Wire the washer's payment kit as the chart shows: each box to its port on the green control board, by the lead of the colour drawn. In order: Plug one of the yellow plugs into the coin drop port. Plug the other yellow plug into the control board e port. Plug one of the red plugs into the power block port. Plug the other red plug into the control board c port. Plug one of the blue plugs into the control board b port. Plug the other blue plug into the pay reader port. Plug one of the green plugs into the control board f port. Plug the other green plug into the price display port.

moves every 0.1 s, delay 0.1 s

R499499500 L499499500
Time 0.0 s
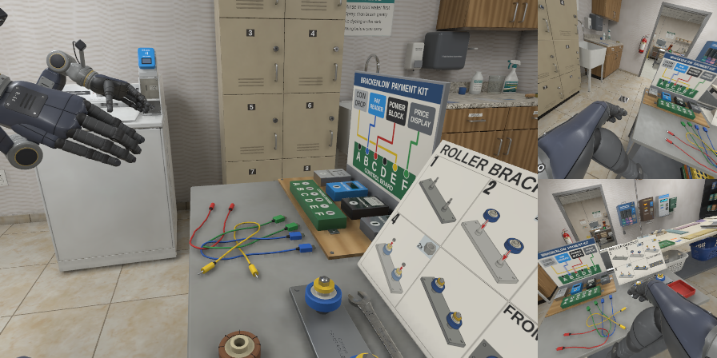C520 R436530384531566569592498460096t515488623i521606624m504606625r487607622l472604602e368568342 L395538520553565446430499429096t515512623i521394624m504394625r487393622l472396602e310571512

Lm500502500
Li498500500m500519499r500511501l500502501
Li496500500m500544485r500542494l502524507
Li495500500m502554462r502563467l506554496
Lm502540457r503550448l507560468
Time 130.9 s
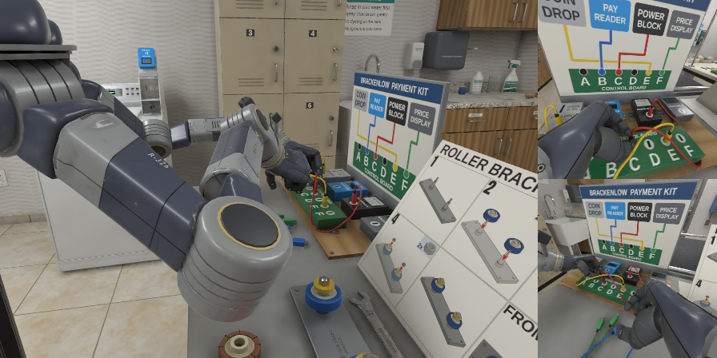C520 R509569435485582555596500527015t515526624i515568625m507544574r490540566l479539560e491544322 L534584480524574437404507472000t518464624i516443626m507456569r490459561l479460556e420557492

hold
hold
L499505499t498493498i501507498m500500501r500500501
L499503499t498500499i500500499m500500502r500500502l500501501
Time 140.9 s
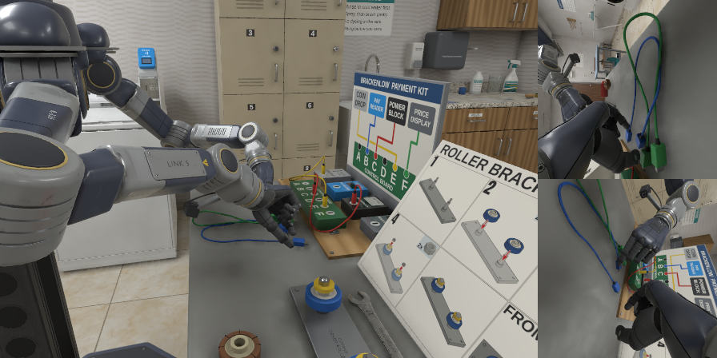C520 R511586406559580488521500598017t515524624i515569625m507544574r490540566l479539560e445526319 L506595443560575470545499589025t515481624i515426626m507456574r491459566l479461560e429564524

L487508497
L493510498
L497509499
L498507498
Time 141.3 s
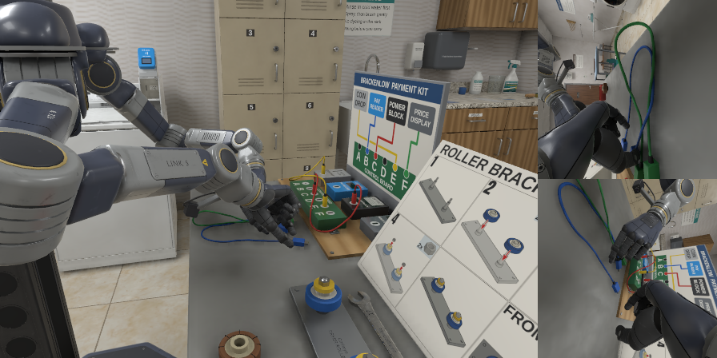C520 R511586406559580488521500598017t515524624i515569625m507544574r490540566l479539560e445525319 L502599442559575470546500589025t515481624i515426626m507456574r491459566l479461560e425567524

L497504495
L495501492
L494499491
L494498491i500499500
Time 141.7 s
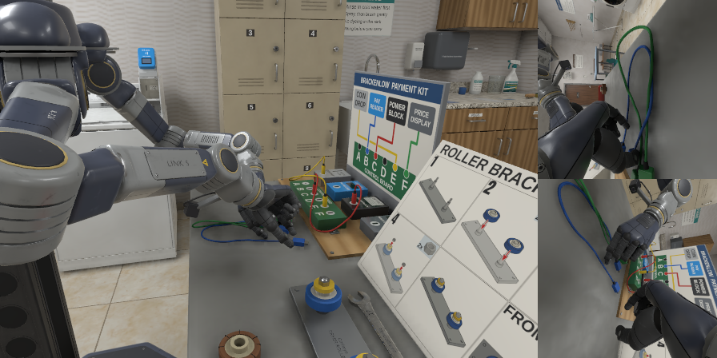C520 R511586406559580488521500598017t515524624i515569625m507544574r490540566l479539560e445525319 L501600439559575470546500589025t515481624i515426625m507456574r491459566l479461560e424568523

L496495494
L498490498500499500500
L503488502500494500500
L507491504500488500500e500498503
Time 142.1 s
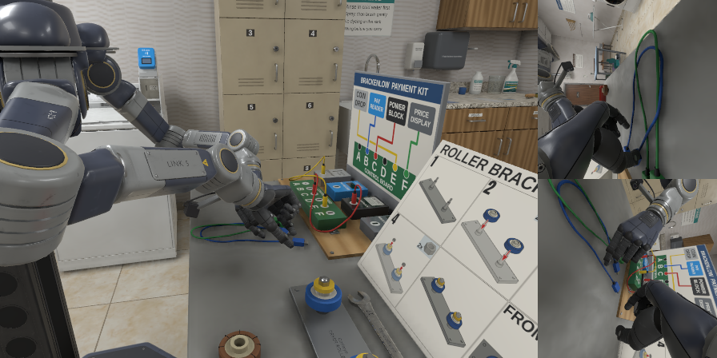C520 R511586406559580488521500598017t515524624i515569625m507544574r490540566l479539560e445526319 L500597437560575471544500590026t515481624i515425625m507456574r491459566l479461560e425568522

L510493505500484500500e498500502
L510493505499483499500e497502500
L510493504499483499500
L509494503500485499500
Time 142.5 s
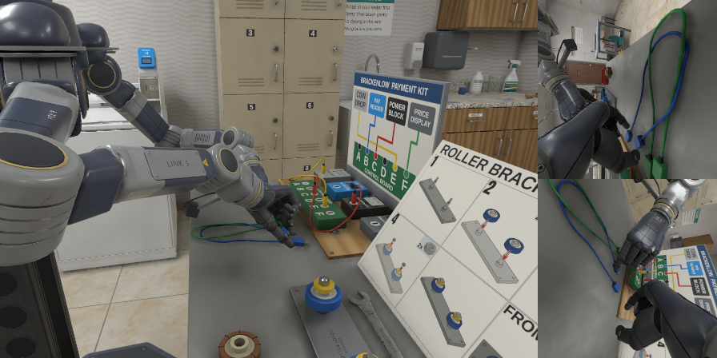C520 R511586406559580488521500598017t515524624i515569625m507544574r490540566l479539560e445526319 L505594440565575485522500598026t515481624i515425625m507456574r491459566l479461560e424568523

L506496503500490499500
L502497502500495499500
hold
L499500500500500500500
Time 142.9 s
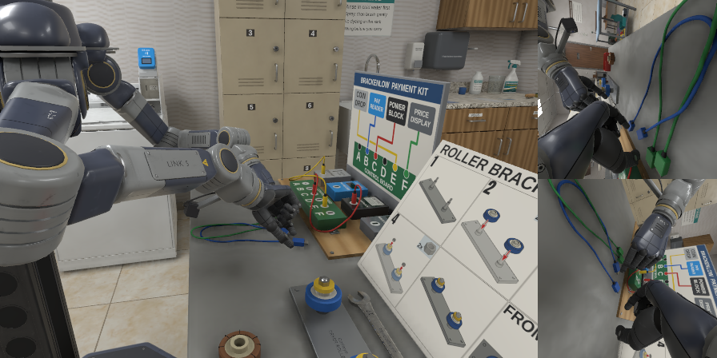C520 R511586406559580488521500598017t515524624i515569625m507544574r490540566l479539560e445526319 L507593441567574494509500600026t515481624i515425625m507456574r491459566l479461560e424569522

hold
hold
L498502501499504499500t501498500i500501500
L498504501498508497500t501493499i501507499m500500499r500500499l500500499
L498506501497512496500t500497500i500503500m499500500r499500500l500499500
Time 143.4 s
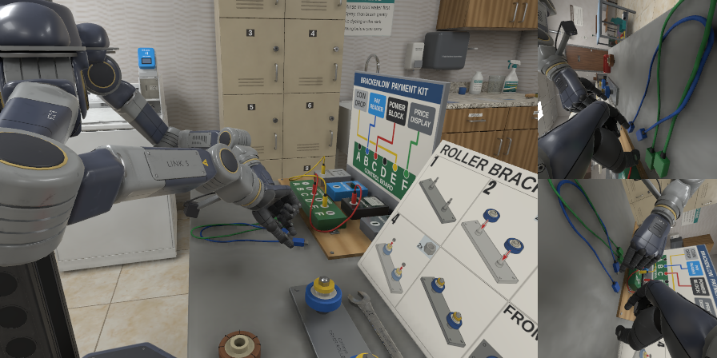C520 R511586406559580488521500598017t515524624i515569625m507544574r490540566l479539560e445526319 L507594441567574491513501599024t515480624i515426625m507456574r491459566l479461560e424569522

L498507500497514496500t500495499i500504499
L498508501497514496500t501488498i501511498m500500497r500500498l500500498
L498508500497513496500t500498500i500502500m500501500r500501500l500501500
L499508500497509497500t500494499i500507499m500500498r500500498l500500499
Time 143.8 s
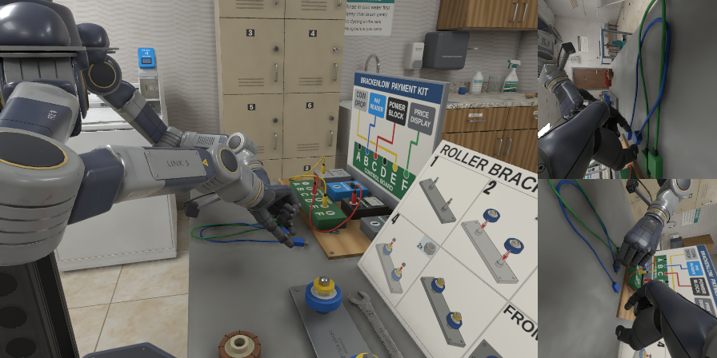C520 R511586406559580488521500598017t515524624i515569625m507544574r490540566l479539560e445526319 L507597440568569474533504594009t516470623i516435624m506456572r490460565l479461558e422569523

L499508500498506498500t499507501i499494501m500500502r500500501l500500501
L499508500r500500501
L499508501i499495501
L499505501t501505501
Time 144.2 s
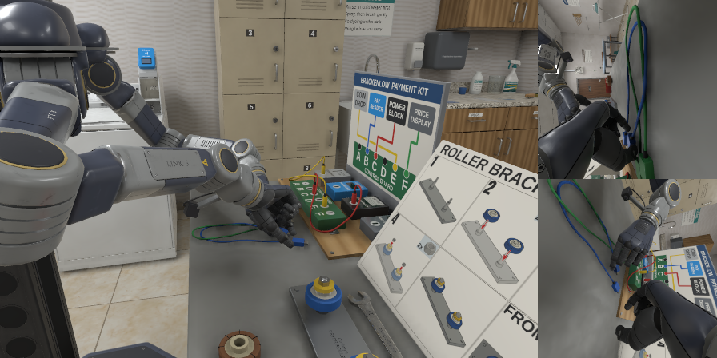C520 R511586406559580488521500598017t515524624i515569625m507544574r490540566l479539560e445525319 L507600439567566467540505592015t513474623i515431625m506456574r490460566l478461559e422570522

R499500501
Lt504505502
Lt505505502
Lt504499501i500503500
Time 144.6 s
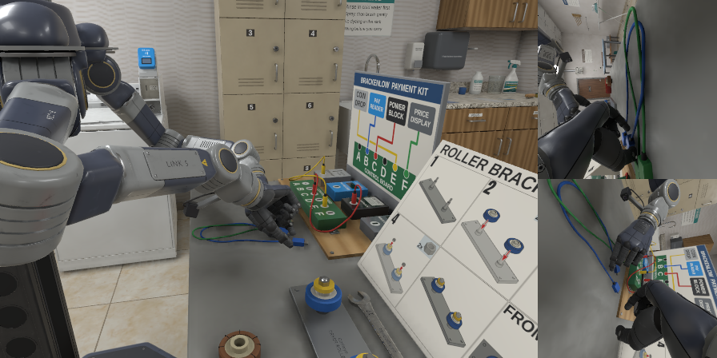C520 R511586407559580488521500598017t515524624i515569625m507544574r490540566l479539560e445526319 L506601439568566467540505592016t512474624i515431625m506456574r490460566l478461559e421570521

L501503503t504496500i500504500
Lt503495500
L501503502t503496500i500505500
Lt503496500i500505500
Li501506500
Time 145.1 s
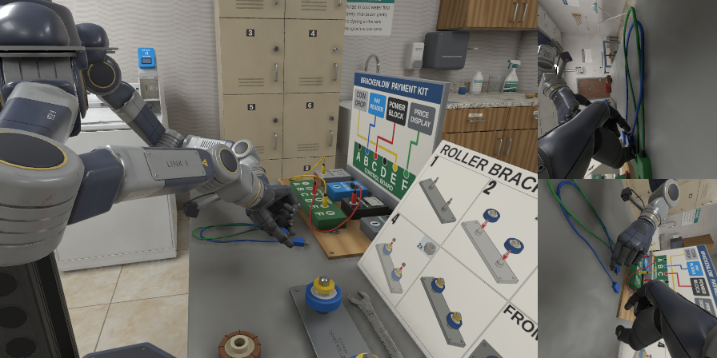C520 R511586407559580488521500598017t515524624i515569625m507544574r490540566l479539560e445526319 L507601440568566467540505592011t512470624i515432626m506456574r490460566l478461559e421570522

Lt503496500i501507499
Lt503496500i501508499
Lt503496500i501508499
Lt503496500i501508499
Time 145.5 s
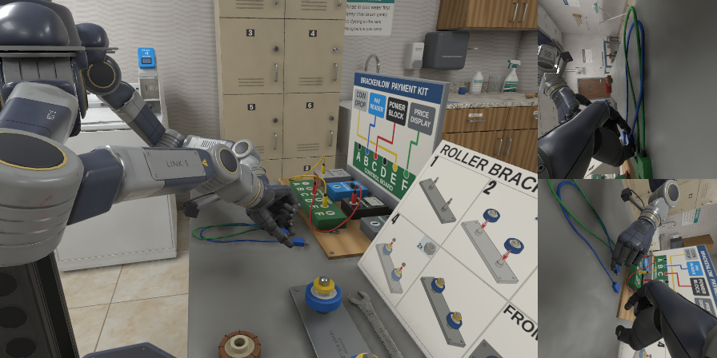C520 R511586406559580488521500598017t515524624i515569625m507544574r490540566l479539560e445526319 L507601440568566467540505591007t512468624i515435626m506456574r490460566l478461559e421570521

L500502502t503496499i501508498
L501500502t504487496i503516495m500500497r500499498l501500498
L502496504t504480492i504523491r500500497
R499499502 L504492506t504478491i504524490m500500497r500500497l501500497
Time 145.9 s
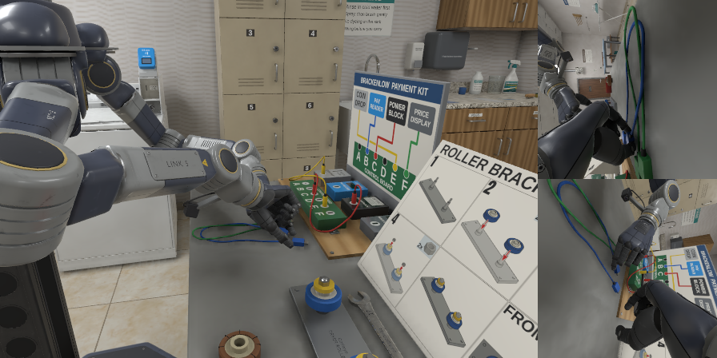C520 R511586406559580488521500598017t515524624i515569625m507544574r490540566l479539560e445526319 L507601440567566467540505591005t513467624i515437626m506456574r490460565l479461559e422570522

R499500505 L506489510500500501500t503481493i504521492m500500497r500500497e509490507
R500501508499500499500 L507489514501500503500t502488497i502513496m500500497r500500497l501500498e510488508
R501502509 L508490519502500504500t502490498i502511497m500500497r500500497l500500498e510489507
R501503511500500498500 L509491522501500504500m500500497r500500497l500500498e510489507
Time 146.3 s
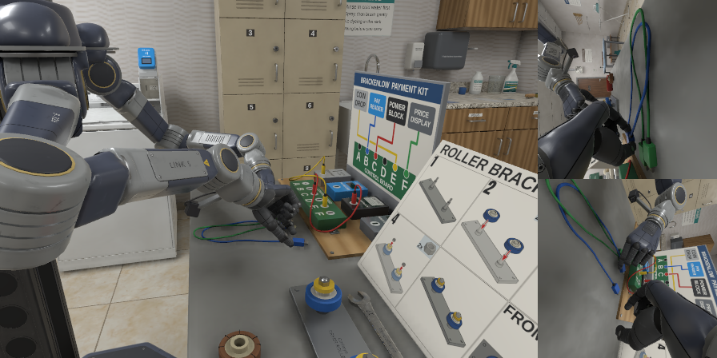C520 R512586408559579487521500598017t515524624i515569625m507544574r490540566l479539560e446528320 L510597444566568468540505592004t514467624i517438626m506456569r490460561l479461556e425567524

R501503513 L510492524501500504500t501489497m500500497l500500498
R501503513500500498500 L510492524502500504500m500500497r500499497l500499498
R501504514499500498500 L509493522502500504500
R501506516499500497500 L507494518501500504500m500500497l500499498
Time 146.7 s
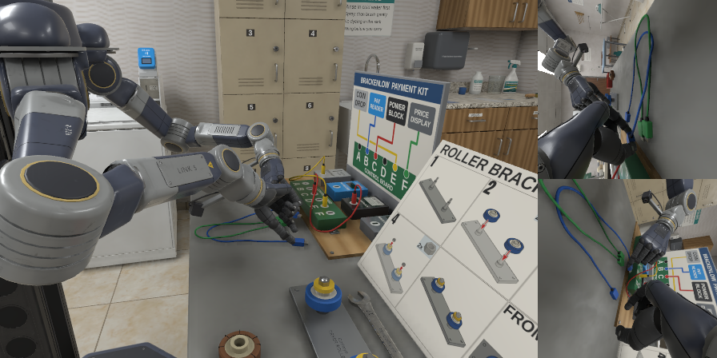C520 R513588413561578487521500598017t515524624i515569625m507544574r490540566l479539560e449534323 L515594454561573469540506592005t514467624i516438626m506456566r490460558l479460553e429562527

R501507519499500495500 L504496513501500503500
R501508521499500494500 L503497508m500499498r499499499l500499499
R502509520499500494500 L501498504
R502508518499500495500
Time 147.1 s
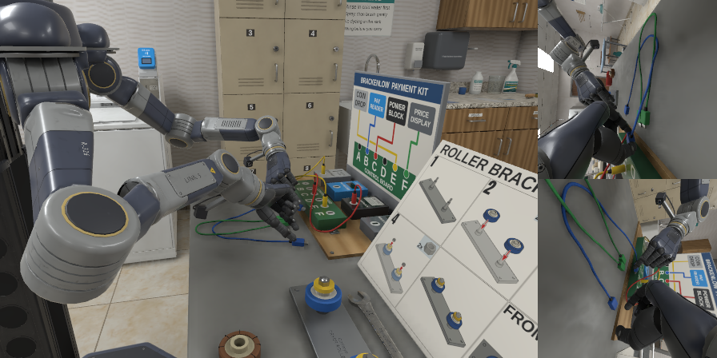C520 R514591421566574486521500598017t515524624i515569625m507544574r490540566l479539560e451545329 L518592460558576470539506592005t514467624i516438626m507456563r490459557l478459551e431559528

R501506513499500496500 Lr500498499l500499500
R500503509500500497500
hold
R499500501500500499500
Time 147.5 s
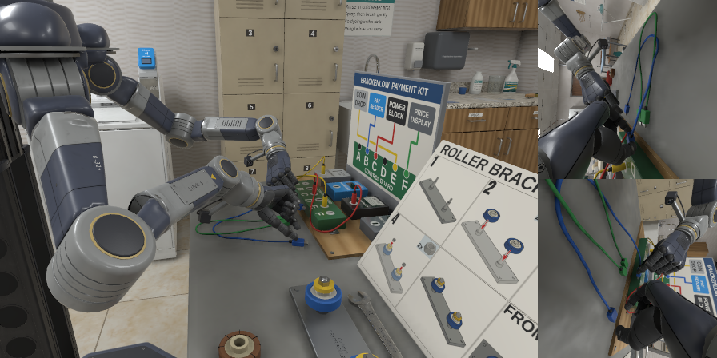C520 R515594427570570485521500598017t515524624i515569625m507544574r490540566l479539560e452552335 L518592461558576470539506592006t514467624i516438626m507455562r490457556l478458551e431559528

hold
hold
hold
hold
R499505499502499498500
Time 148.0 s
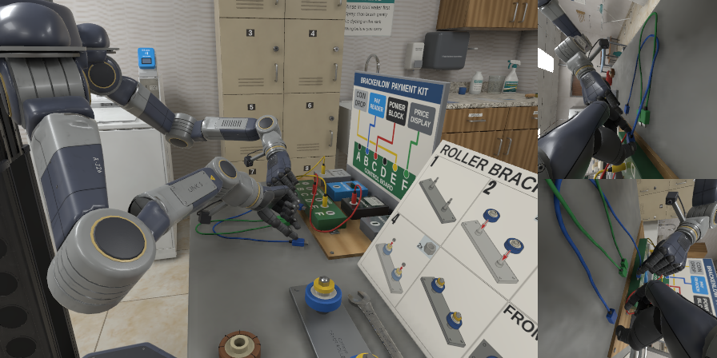C520 R515594427571569485521500598017t515524624i515569625m507544574r490540566l479539560e452553335 L518592460558576470539506592006t514467624i516438626m507455562r490457556l478458551e431559528

R498510499503497496500
R498513499503497495500
R498513500502498496500
R498512500
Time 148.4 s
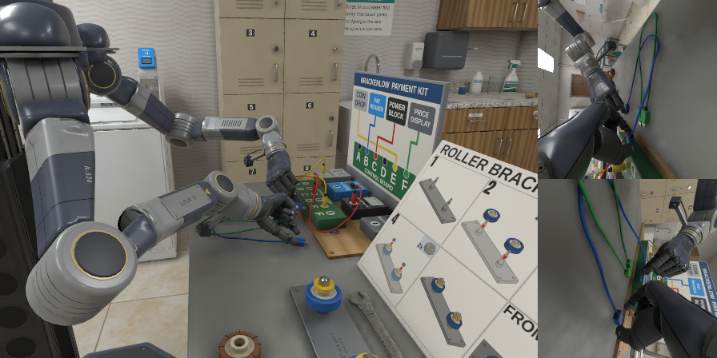C520 R515598427575566489518495598017t515524624i515569625m507544574r490540566l479539560e446557335 L518592460558576470539506592006t514467624i516438626m507455562r490457556l478458551e431559528

R498509501500499500500
R499505500
hold
Rt503504500i500499500
Rt504508499i501494499m500500497r500501498l500500498
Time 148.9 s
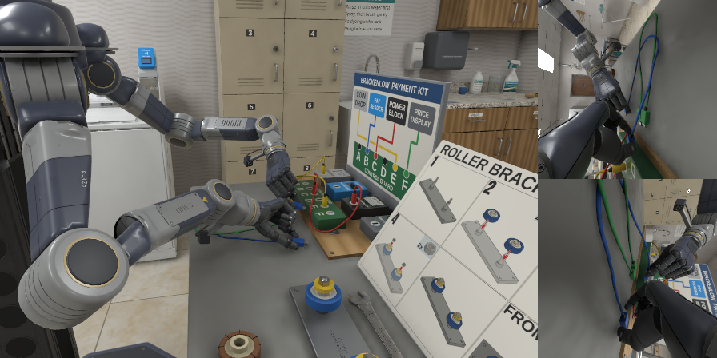C520 R515601428576565490517495598018t512524624i515570625m507544574r490540566l479539560e443559335 L518592461558576470539506592006t514467624i516438626m507455562r490457556l478458551e431559528

Rt504510498i501492498r500500497
Rt505517496i502485496m500500497l501500497
Rt505520494i503481494m500500497r500500497
Rm500500497l501501498
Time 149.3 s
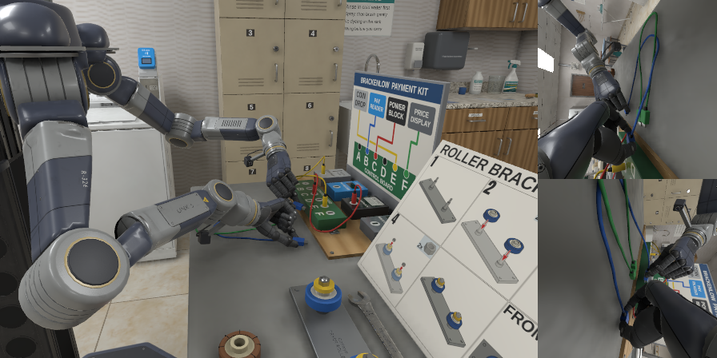C520 R515601428576565491517495598005t513533622i515563623m507544571r491540563l479539557e443559335 L518592461558576470539506592006t514467624i516438626m507455562r490457556l478458551e431559528

Ri503484495m500500497r499500497l500500498
Rt504515495i503483495m500500497r499500497l500500498
Rt504516495m500500497l500500498
Ri503482495m500500497r500501497l500501498
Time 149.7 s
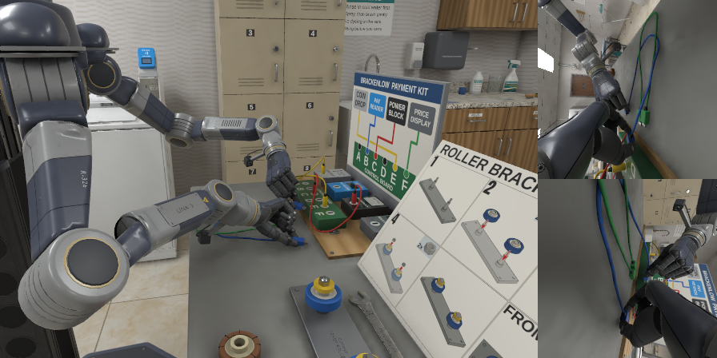C520 R515601428576565491517494598004t513534622i516563624m507544567r490540559l479540554e443559335 L518592461558576470539506592006t514467624i516438626m507455562r490457556l478458551e431559528

R500501498
R500499498t503518494i503482493m500501497l500501498
R500495496500501501500i503480493r500501499 L498499499500500501500
R499490494500500503500 L495498498501500502500
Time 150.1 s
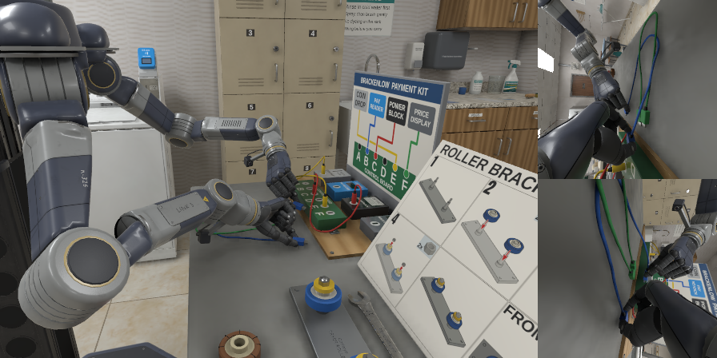C520 R515600427575565491517495598004t514534623i516562624m507545563r490541557l478541552e444559335 L518592461558576470539506592006t514467624i516438626m507455562r490457556l478458551e431559528

R494485491501500507500t502512497i501487496r500501499l500501499 L490496497502500504500
R489481489502500510500t502507499i500493498r500501499 L486493496502500506500
R484480486503500514500t502508498r500502499 L481491495503500508500e503491506
R480480484504500517500t503510497 L477490494504499511500e503489508
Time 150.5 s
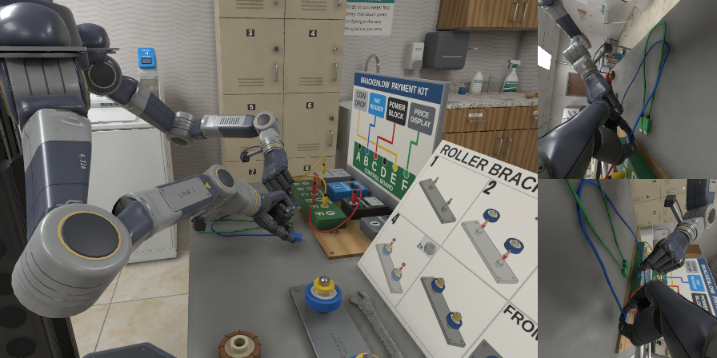C520 R512594423567574493518494598006t514532624i516562625m507545563r490542556l478542551e447549330 L513590459552581473539506592006t514467624i516438626m507455562r490457556l478458551e431558529

R479481485504502518500t502510497 L475490494504497512500e501491507
R479483488503503518500t501512497i501490497e510447490 L474491495504494512500e499494507
R478486493503504517500t501514496i502487496e508457495 L473491497504489513500e495495509
R478489497503506515500t502516495i502485495e505470498 L473492499503485513500t501487496i502512496e493496510
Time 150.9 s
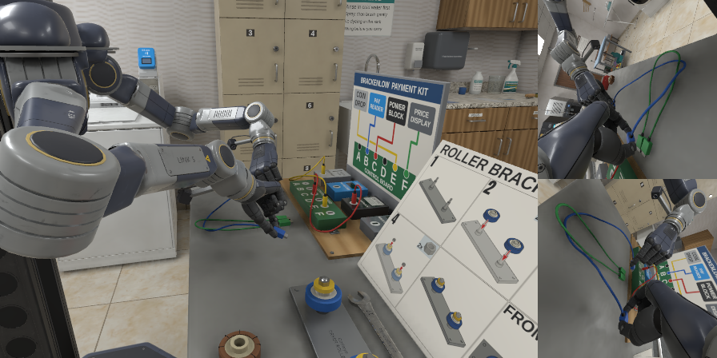C520 R502587417545589496522493597005t514533624i516562625m507545563r490544555l478542551e451526322 L502587457539590482531506595006t513467624i516438626m507455562r490457556l478458551e431554533

R478491500503507514500t501509497i501491497e503481500 L472493500503481513500t501485495i502515495
R479493502503508514500t502507498i501492498e502490500 L472494501503479514500t501483494i502517494
R479494501502508514500e501494500 L472493502501479514500t502481493i503519493
R479494501503508514500t501508498e499495499 L473493502500479514500t503479492i504521492
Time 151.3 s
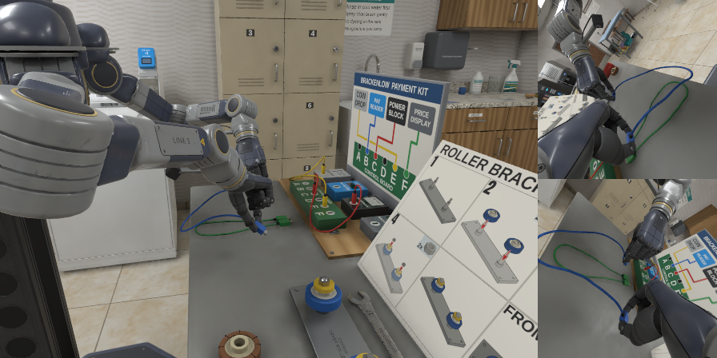C520 R492584417524597497534494594006t514533624i516562625m507545563r490544555l478542551e452517321 L489584458523597495501505600005t512466624i515438626m507455562r490457556l478458551e427552537

R479494502504508514500 L473494503500479514500t504477491i504523491
R479494502504508513500 L472494503499479514500
R479494501504508513500 L472495503497479514500
R478493501505508513500 L473494504496479514500t506479492i500524490
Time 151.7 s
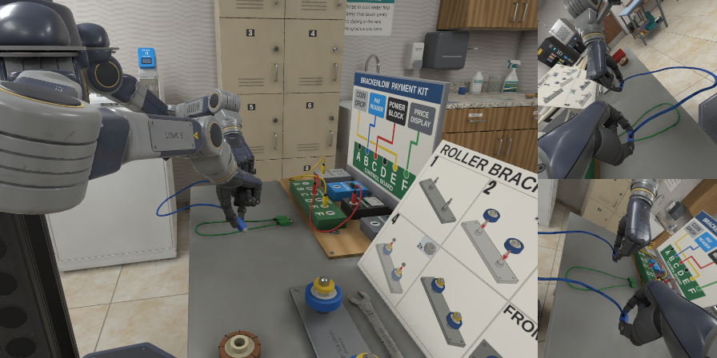C520 R482581418504600501546497589006t513533624i516562625m507545563r490544555l478542551e450515320 L477582460503600498469503595003t510464623i519438626m507455562r490457556l478458551e422553541

R478493501506507513500 L473493503495479514500
R477492502506506513500 L473491502494479513500t508482494i502520493
R477489502507506513500 L474489500492479512500t506488497i502513496
R476487503508505513500 L474487499491479512500t505490497i502511497e476510500
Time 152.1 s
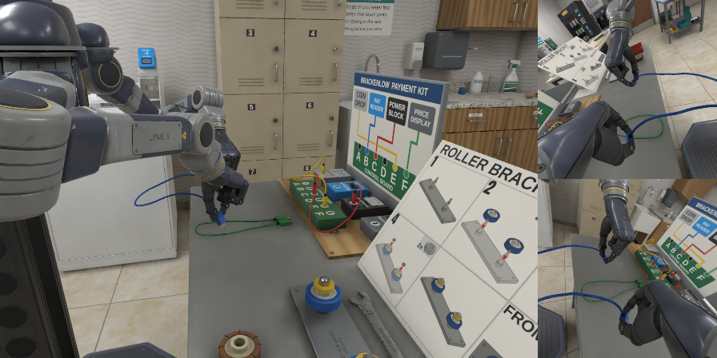C520 R472578419485598511556499583006t513533624i516562625m507545563r490544555l478542551e445516318 L465578461486598488440501580004t513466624i515438626m507455562r490457556l478458551e412558542

R475485503508504513500 L475485497490479511500e475511499
R476483503508504512500 L477483497489480510500t502489497e474512496
R480480502507504510500 L481480497490483508500t501489497
R485476502506503509500 L485476498491487506500
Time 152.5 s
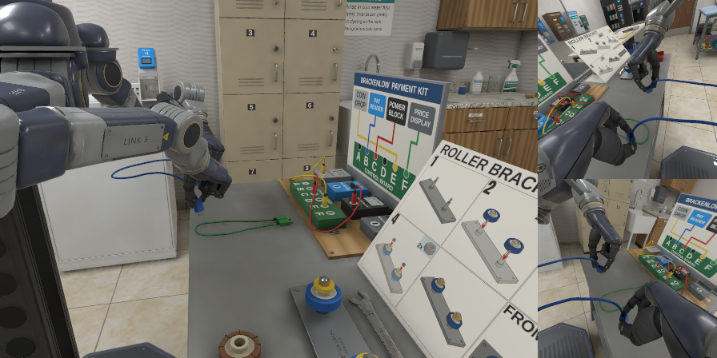C520 R462571421469592525561500579006t513533624i516562625m507545563r490544555l478542551e437516315 L454571459477592467418500558005t515467624i516438626m507455562r490457556l478458551e401563542

R492472502505501507500e491496496 L491472499493492505500
R497469501504500505500t501510497i501490497e495494498 L497469500495496504500
R500467501503500504500t502513496i502488496e498493498 L501467500496499503500
R501466501503500504500t502515495i502486495e502493501 L502466501496500502500t501487496i502514496
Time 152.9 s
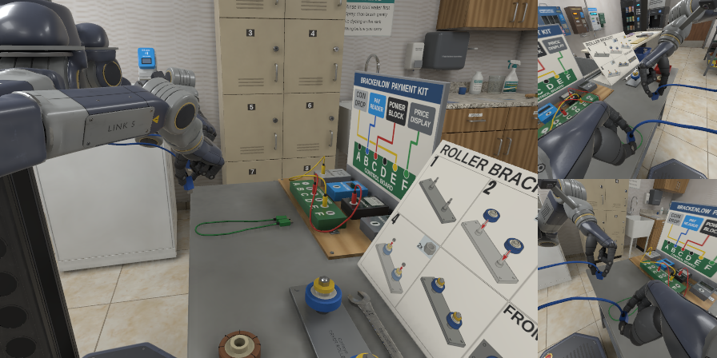C520 R458558422461587532563500578006t513533624i516562625m507545563r490544555l478542551e432515313 L452558458475586456412500548005t514467624i516438626m507455562r490457556l478458551e401562542

R501465501502500504500t503517494i503484494 L501465501496501501500t501484495i502516495
R502466500502500503500t503519493i503482493 L501466501497501501500t502487496i502514496
R501470500502500502500t503520493i503481493 L501470501497500502500t502484495i502516495
R501474500502500502500 L501474500497500502500t503482494i503518494
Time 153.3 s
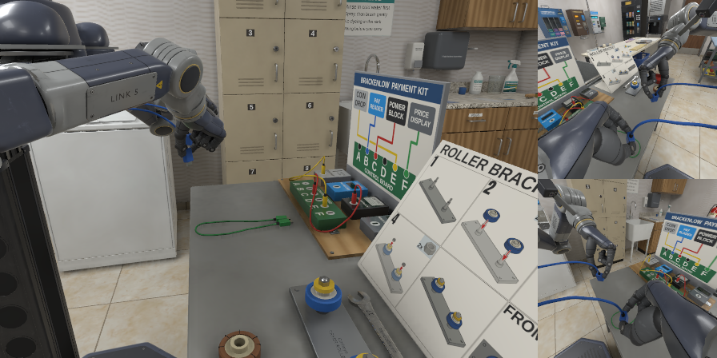C520 R459543422458584535563500577004t513534623i517562625m507545563r490544555l478542551e433511313 L453543458473584452413500549005t514466624i516438626m507455562r490457556l478458551e411553546

R501481500502500502500t503516495i501484494e503494502 L500482500t502485495i502516495
R500488500t504514495i500487495 L500488500t502489497i502511497
Rt504507498i500493498 L499494500499500500500
R499498501 Li502512496
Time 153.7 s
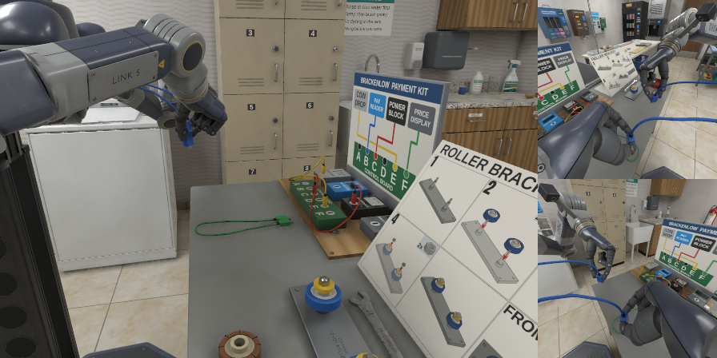C520 R460536422456582536563500577005t512533624i516562625m507545563r490544555l478542551e433509314 L453536458472582450413500549005t514466624i516438626m507455562r490457556l478458551e416547548

Ri501493498 Lt501489497
R499500500
hold
hold
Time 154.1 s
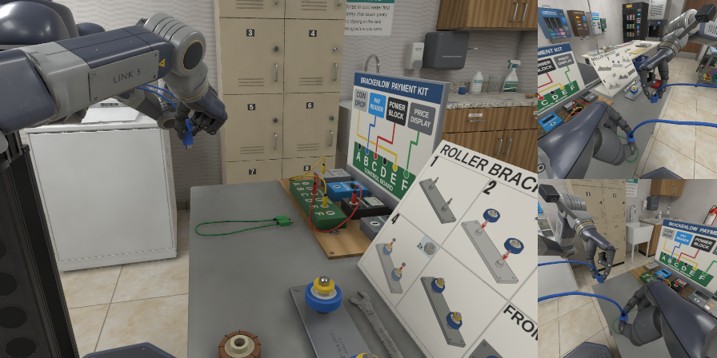C520 R460536422456582536563500577006t514533624i516562625m507545563r490544555l478542551e434509314 L453536458472582450413500549005t513467624i516438626m507455562r490457556l478458551e416547548

hold
R499500500
hold
R499500499
Rt500508498
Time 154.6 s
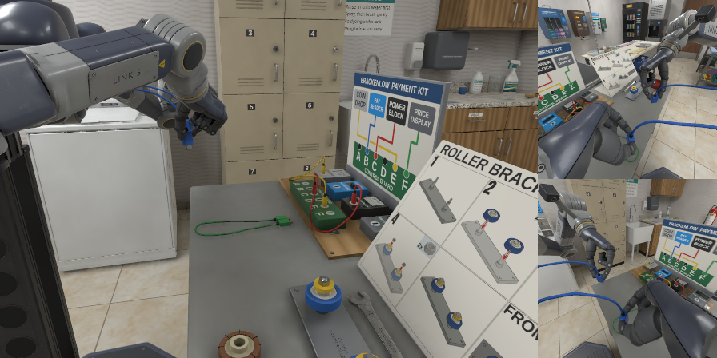C520 R460536422456582536563500577006t514533624i516562625m507545563r490544555l478542551e434509314 L453536458472582450413500549005t513467624i516438626m507455562r490457556l478458551e416547548

hold
R499500501 L500500501
R504501504500501501500 L504501504500498500500
R512503507501503501500 L510502507500496500500
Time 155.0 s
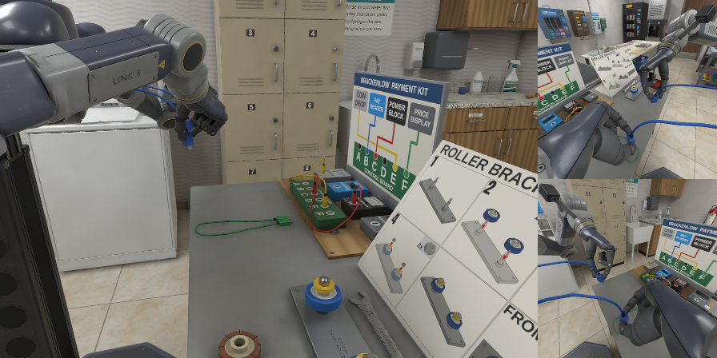C520 R460536422456582536563500577006t513533624i516562625m507545563r490544555l478542551e433509314 L454536459472582450413500548005t513467624i516438626m507455562r490457556l478458551e416547548

R523505512501505501500e520494507 L518504512500494500500
R532508517501507501500e528490512 L526506517500491500500
R541510522501509501500t502509497i502491497e534491515 L534507523500488500500e494502502
R547511525502511501500t502512496i502489496e537492519 L538508526500487500500e495501502
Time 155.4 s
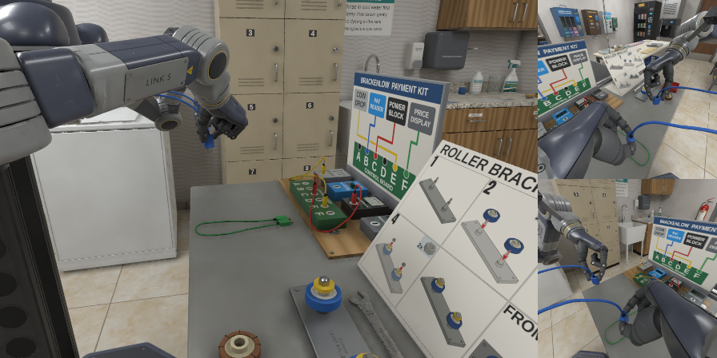C520 R472539428457580541570500572006t513533624i516562625m507545563r490544555l478542551e442507316 L464538464478582447408500538005t513467624i516438626m507455562r490457556l478458551e414549548

R550511527502512501500t502514496i502487496e537493522 L540509527500486499500t502487496e497501500
R550512527502512501500t502516495i502485495e537495525 L541509526500486499500t503485495i502514496e500501499
R549512528503512501500t503518494i502483494e535495527 L540509525500486500500t502482494i502516495e503499499
R548511530503512501500t504520493i503481492e534495530 L539510522501487500500t503481493i503519493e507497499
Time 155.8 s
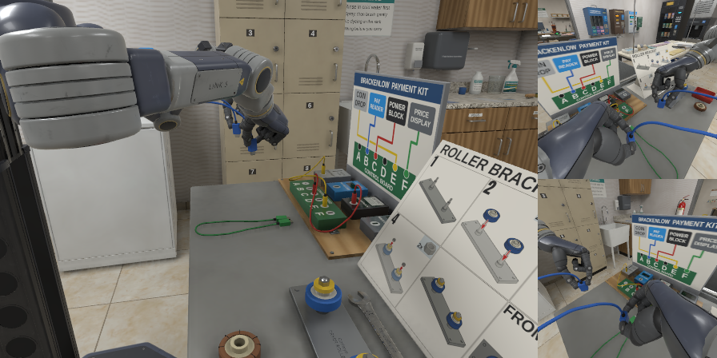C520 R495544440462578550580501559005t512533623i516562625m507545563r490544555l478542551e459505325 L483542476489582443402500519005t513466624i516438626m507455562r490457556l478458551e413549548

R546510533502512500500e533493534 L539510519501488500500t503479492i503522492
R545510536502511499500t504521493i503480493e532493538 L538510516501488501500t504477491i504524491
R543509539503511499500e530491542 L536510512501489502500
R541508540503512499500e527492544 L535510509502490502500
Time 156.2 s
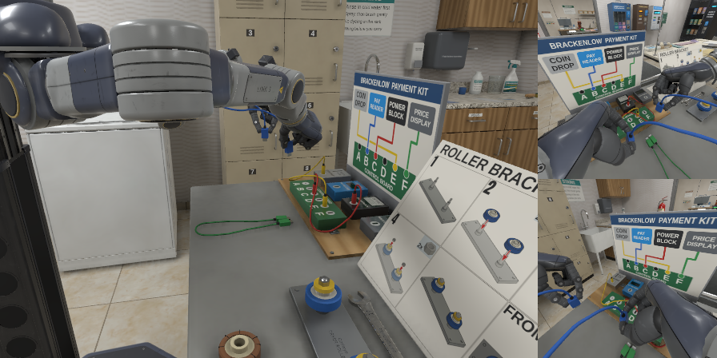C520 R516550455470576558589500546004t512534624i516561625m507545563r490544555l478542551e473503340 L501547483498582443400498501004t513466624i515438626m507455562r490457556l478458551e417547547

R540507541502512498500e525491550 L534510508502490502500
R540508542502512498500e522494553 L534511508501490502500
R540508542502512499500e518498554 L535511508501490502500
R539508541503511499500e514504553 L534511508501490503500
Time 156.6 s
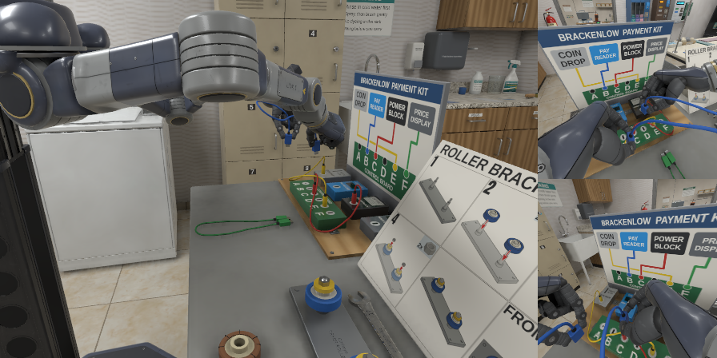C520 R535554473482574564595497530004t512534624i515562625m507545562r490544555l478542551e484500360 L517552487502583445401494486004t513466624i515438626m507455562r490457556l478458551e425544545

R535511536503510498500e510509549 L531514507501491502500
R529516530502509498500 L527518506501492502500
R522522521501507499500 L521523504500495501500
R515527513 L515527502500497500500
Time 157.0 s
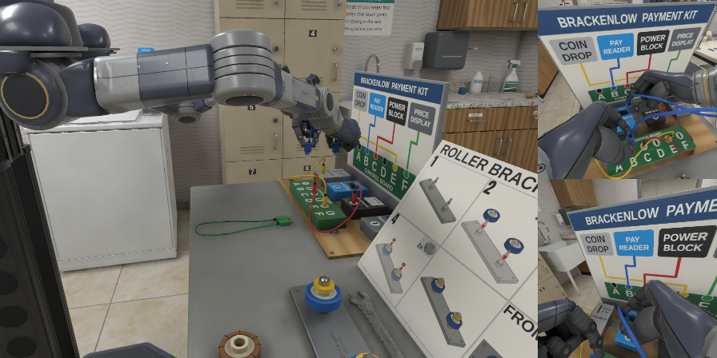C520 R550560488491573568598495518004t512534624i515562625m507545562r490544555l478542551e489504380 L530560490505584446404490474004t513466624i515438626m507455562r490457556l478458551e433542541

R508530506500503500500 L508530501
R503531501 L504530500t503481493i503520492
R499528499t504517494i503483493e499516508 L499527499t502488496i502514495
R497523499t503510497i502489496e499515506 L496523498t502490497i502511497
